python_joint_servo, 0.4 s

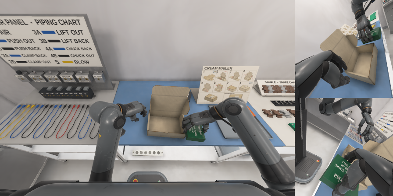R joints -13 44 7 134 84 -96 -48, 351 -253 997, -10 0 -99, 13 99 -1, 86, tips 16 -9 123, 28 94 126, 6 92 125, -17 92 121. L joints -11 -2 -29 144 13 -90 -21, 401 39 1053, 14 -16 -98, -64 74 -21, 21, tips 17 -28 124, 25 -65 125, 6 -66 125, -14 -66 121. Torso joints 764. Base. Head 0 49. Camera 128 0 1516, 66 0 -75, 0 -100 0
right.servo_j([-0.219, 0.773, 0.121, 2.345, 1.463, -1.669, -0.836])
right.gripper.move(0.086)
right.move_thumb(0.016, -0.009, 0.123)
right.move_index(0.028, 0.094, 0.126)
right.move_middle(0.006, 0.092, 0.125)
right.move_ring(-0.017, 0.092, 0.121)
left.servo_j([-0.198, -0.040, -0.514, 2.507, 0.221, -1.569, -0.371])
left.gripper.move(0.021)
left.move_thumb(0.017, -0.028, 0.124)
left.move_index(0.025, -0.065, 0.125)
left.move_middle(0.006, -0.066, 0.125)
left.move_ring(-0.014, -0.066, 0.121)
torso.move(0.764)
base.move(0.000, 0.000, 0.000)
head.move(-0.001, 0.849)

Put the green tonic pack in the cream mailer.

right.servo_j([-0.036, 0.722, -0.203, 2.389, 1.183, -1.562, -0.470])
right.gripper.move(0.071)
right.move_thumb(0.015, 0.000, 0.125)
right.move_index(0.028, 0.093, 0.126)
right.move_middle(0.006, 0.085, 0.124)
right.move_ring(-0.017, 0.089, 0.121)
left.servo_j([-0.201, -0.039, -0.516, 2.510, 0.221, -1.568, -0.371])
left.move_index(0.025, -0.066, 0.125)
head.move(-0.003, 0.849)
